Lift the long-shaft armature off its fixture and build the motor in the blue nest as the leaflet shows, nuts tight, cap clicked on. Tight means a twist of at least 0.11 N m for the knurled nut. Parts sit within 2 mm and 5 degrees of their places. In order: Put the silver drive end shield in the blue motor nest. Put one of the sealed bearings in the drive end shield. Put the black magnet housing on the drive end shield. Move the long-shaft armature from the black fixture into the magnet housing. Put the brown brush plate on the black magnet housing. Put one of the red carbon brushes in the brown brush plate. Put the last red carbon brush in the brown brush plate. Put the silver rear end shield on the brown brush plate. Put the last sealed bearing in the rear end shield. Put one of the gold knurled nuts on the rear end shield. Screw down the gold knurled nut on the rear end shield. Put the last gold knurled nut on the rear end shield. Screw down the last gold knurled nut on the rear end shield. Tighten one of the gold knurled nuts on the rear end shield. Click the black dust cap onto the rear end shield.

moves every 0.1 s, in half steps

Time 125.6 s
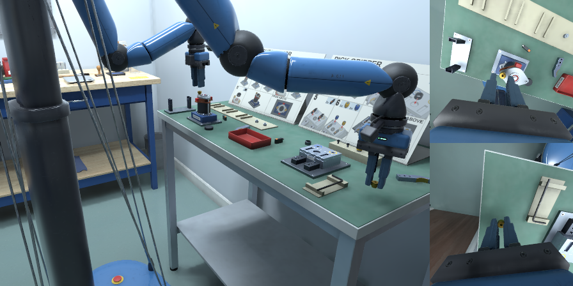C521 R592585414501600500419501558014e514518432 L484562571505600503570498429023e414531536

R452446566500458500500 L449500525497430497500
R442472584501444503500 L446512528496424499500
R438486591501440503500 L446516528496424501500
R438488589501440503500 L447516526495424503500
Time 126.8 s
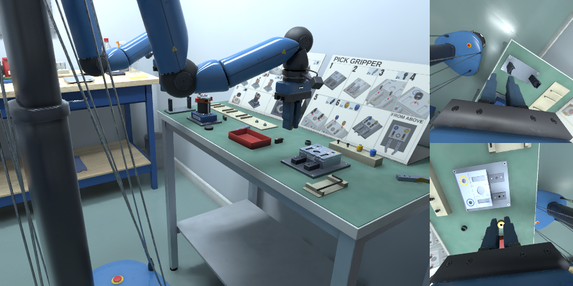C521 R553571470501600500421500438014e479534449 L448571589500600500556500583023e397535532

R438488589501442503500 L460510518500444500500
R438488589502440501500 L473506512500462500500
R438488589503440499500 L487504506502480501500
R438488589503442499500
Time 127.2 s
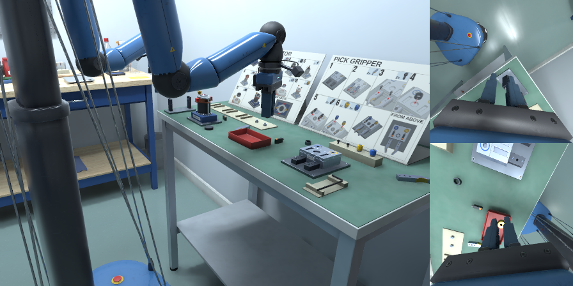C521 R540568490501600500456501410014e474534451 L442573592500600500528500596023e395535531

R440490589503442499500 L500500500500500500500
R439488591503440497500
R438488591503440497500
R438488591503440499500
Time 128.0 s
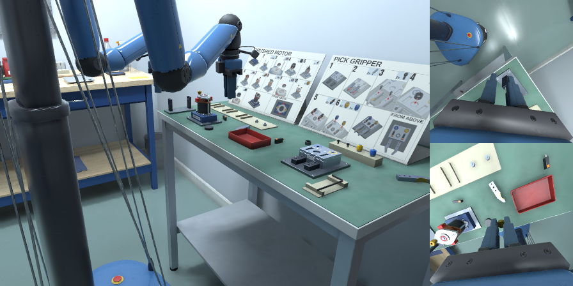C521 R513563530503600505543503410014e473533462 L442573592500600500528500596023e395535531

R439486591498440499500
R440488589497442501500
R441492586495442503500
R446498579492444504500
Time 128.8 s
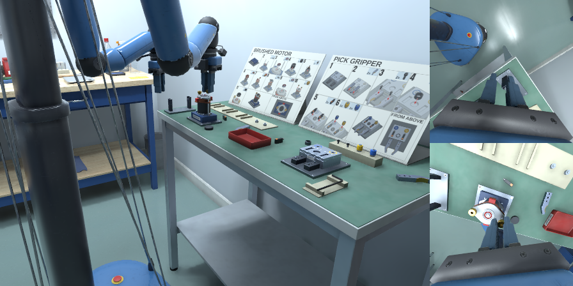C521 R494565557500600500588500452014e473526482 L442573592500600500528500596023e395535531

hold
hold
R501502503
R501506503
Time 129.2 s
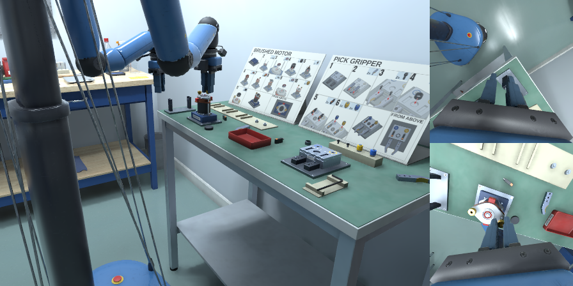C521 R494565557500600500588500452014e473526482 L442573592500600500528500596023e395535531

R502506501
R501506498
R501506498
R500508500
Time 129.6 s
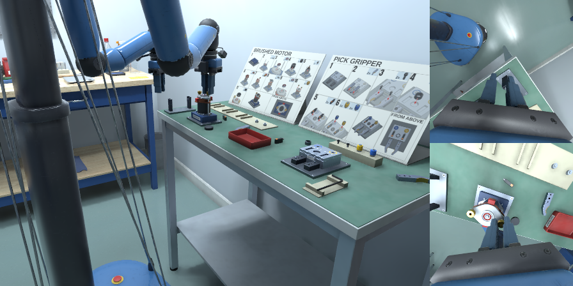C521 R495567557500600500588500452014e473526482 L442573592500600500528500596023e395535531

hold
hold
hold
R498502499
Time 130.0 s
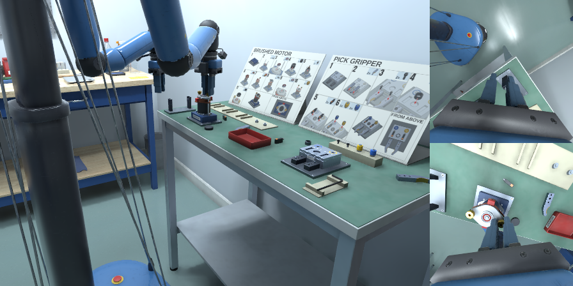C521 R495568557500600500588500452014e473526482 L442573592500600500528500596023e395535531

R498506499500508500500
R500504500500550500500
R499502502500594500500
R499502502500612500500
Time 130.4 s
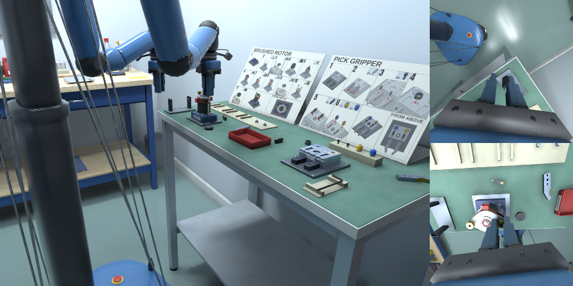C521 R495568557500600500555500417014e473526482 L442573592500600500528500596023e395535531

R499502502500616500500
R499502502500618500500
R499502502500618500500
R499502502500618500500
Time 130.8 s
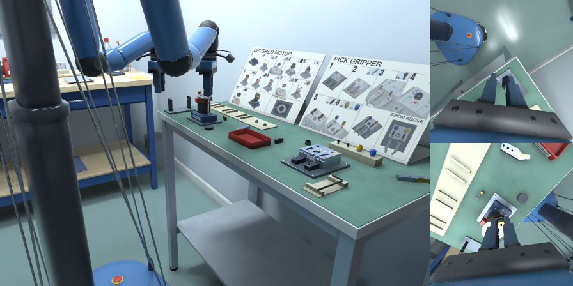C521 R495568557500600500469500405014e473526482 L442573592500600500528500596023e395535531

R499502502500618500500
R500502500500618500500
R500502500500618500500
R500502500500616500500
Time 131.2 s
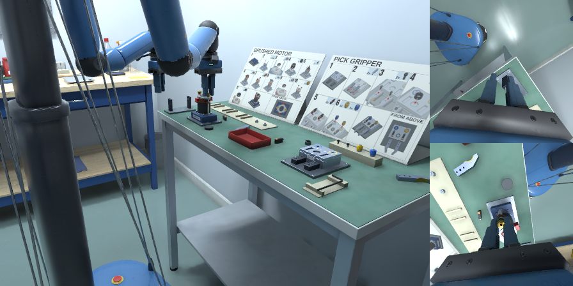C521 R495568557500600500411500455014e473526482 L442573592500600500528500596023e395535531

R499504502500618500500
R500504500500618500500
R500502500502618501500
R498502499502618501492
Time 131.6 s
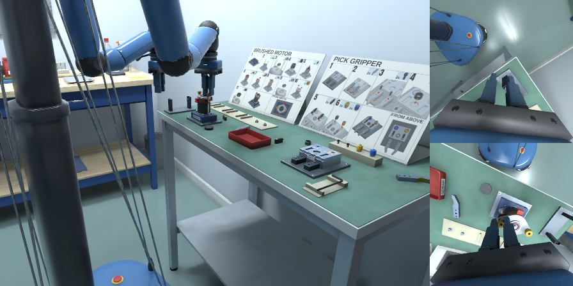C521 R495568557500600500409500542014e473526482 L442573592500600500528500596023e395535531

R498502499500618500500
R498502499499616502500
R498504499499616502500
R498504499500618500500
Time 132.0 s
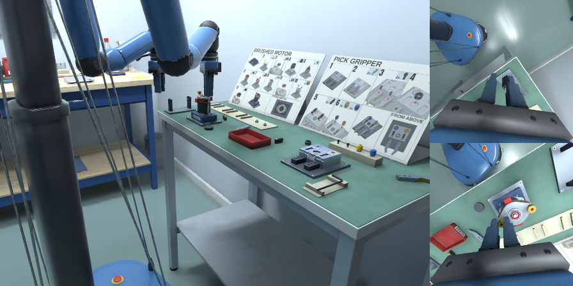C521 R495568557500600500487500599014e473526482 L442573592500600500528500596023e395535531

R498504499500618500500
R497504501500618500500
R497504501500618500500
R497504501502616501500
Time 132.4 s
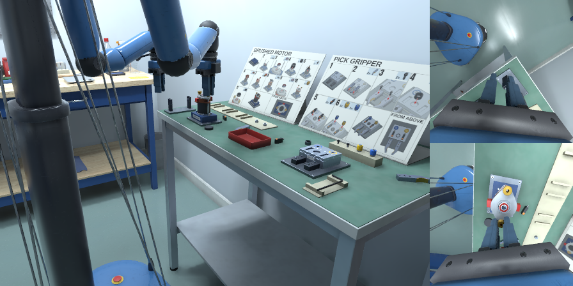C521 R495568557500600500569500572014e473526482 L442573592500600500528500596023e395535531

R497504501502616501500
R497504501500618500500
R499504502500610500514
R499504502500568500509
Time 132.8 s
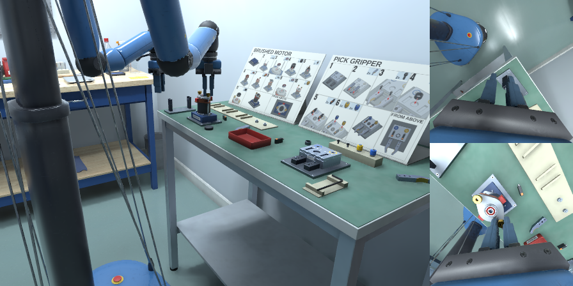C521 R495568557500600500600500499014e473526482 L442573592500600500528500596023e395535531

hold
hold
hold
hold
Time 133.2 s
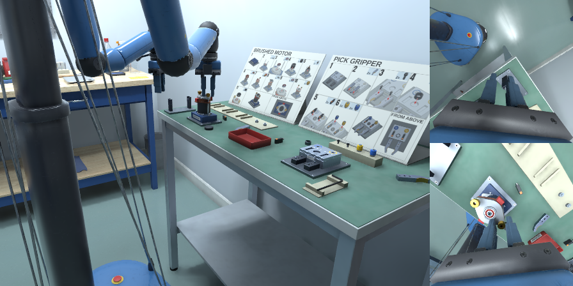C521 R495569557500600500600500495023e473526482 L442573592500600500528500596023e395535531

hold
hold
hold
hold
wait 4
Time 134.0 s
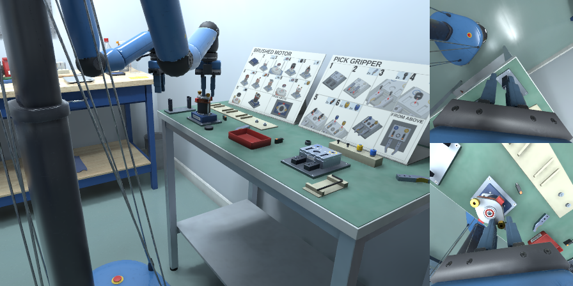C521 R495569557500600500600500495023e473526482 L442573592500600500528500596023e395535531

R500500500500452500500
R500500500500402500500
R500498500500386500500
R500498500500384500500
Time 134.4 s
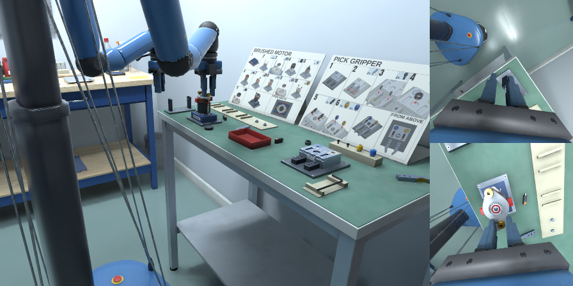C521 R495569557500600500591500541023e473526482 L442573592500600500528500596023e395535531

R500500500500382500500
R500500500500382500500
R500500500500384500500
R500500500500384500500
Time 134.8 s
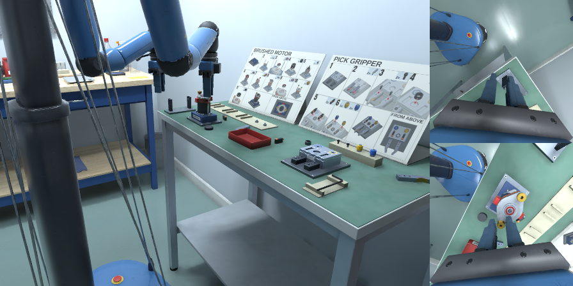C521 R495569557500600500513500599023e473526482 L442573592500600500528500596023e395535531

R501500498500384500500
R501498498500384500500
R500498500498384499500
R500500500498384499500
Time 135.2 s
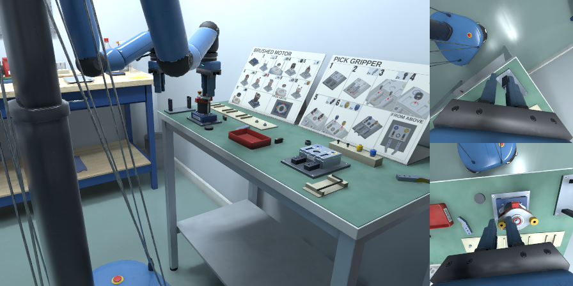C521 R495569557500600500431500572023e473526482 L442573592500600500528500596023e395535531

R498500499500384500500
R500498500500384500500
R500498500500384500500
R500500500500384500500
